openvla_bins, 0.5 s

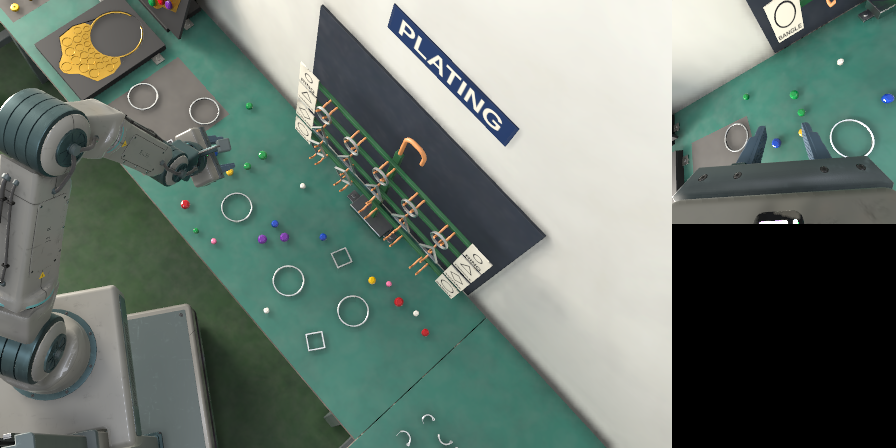R -240 -149 1499, 34 -17 93, 38 92 2, 50. Base. Camera 1485, 9 -30 -95

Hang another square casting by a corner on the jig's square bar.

66 112 142 73 80 109 115 128 128 128
